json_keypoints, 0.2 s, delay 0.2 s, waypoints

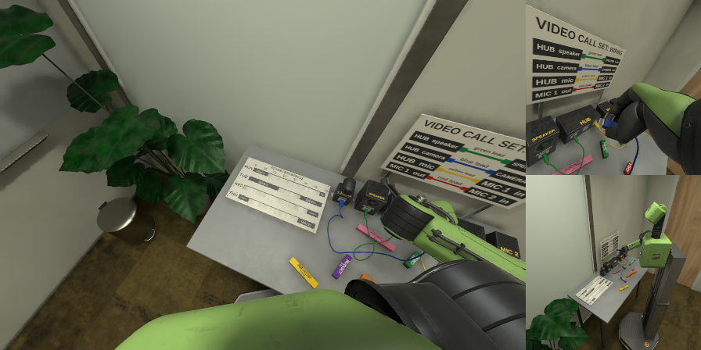R 278 -452 294, 18 -26 -95, -8 -97 25, 12, tips 14 33 124, 23 58 126, 6 61 125, -10 44 56. Base. Head -9 57. Camera 119 -11 845, 53 -8 -84, -15 -99 0
{"arm": {"points": [255.8, -421.3, 408.1, 278.8, -436.5, 290.2, 276.4, -467.7, 298.2], "thumb": [14.5, 32.5, 124.3], "index": [23.4, 58.4, 125.6], "middle": [6.5, 61.1, 125.1], "ring": [-9.8, 43.7, 56.1]}, "base": [0.0, 0.0, 0.000], "head": [-0.150, 1.000]}

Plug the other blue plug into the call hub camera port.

{"arm": {"points": [255.7, -421.0, 407.6, 278.3, -441.6, 291.1, 276.7, -461.4, 296.0], "thumb": [16.2, 47.9, 119.4], "index": [21.8, 48.5, 121.9], "middle": [6.2, 54.5, 122.4], "ring": [-9.8, 43.8, 56.1]}, "base": [-0.1, 0.0, 0.000], "head": [-0.148, 1.000]}
